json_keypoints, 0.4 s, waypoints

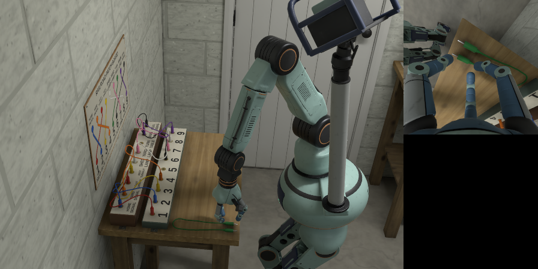R 268 244 41, 2 0 -100, 100 -1 2, 34, tips 0 -45 147, 13 8 146, -13 8 147. Base. Camera 253 1469 1239, 7 -82 -57, -100 -9 2
{"arm": {"points": [266.5, 244.1, 161.4, 241.3, 244.0, 41.0, 295.6, 243.7, 41.8], "thumb": [0.0, -44.8, 146.8], "index": [12.8, 8.0, 146.1], "middle": [-13.5, 7.8, 146.5]}, "base": [0.0, 0.0, 0.000]}

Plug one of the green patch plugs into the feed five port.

{"arm": {"points": [266.8, 244.4, 144.2, 241.3, 244.3, 23.8, 296.1, 244.0, 24.6], "thumb": [0.0, -45.0, 146.9], "index": [13.4, 8.7, 146.2], "middle": [-13.4, 8.4, 146.3]}, "base": [0.1, 0.0, 0.000]}
